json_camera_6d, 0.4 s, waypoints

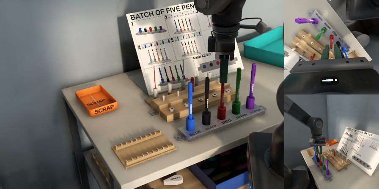R 228 -50 909, 7 88 46, -23 47 -85, 15. Camera 550, -7 -88 -47
{"arm": {"position": [0.228, -0.050, 0.909], "rotation": [0.970, 0.046, -0.238, -0.231, 0.468, -0.853], "gripper": 0.015}}

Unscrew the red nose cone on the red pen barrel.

{"arm": {"position": [0.227, -0.050, 0.909], "rotation": [0.863, 0.177, -0.473, -0.500, 0.441, -0.746], "gripper": 0.015}}
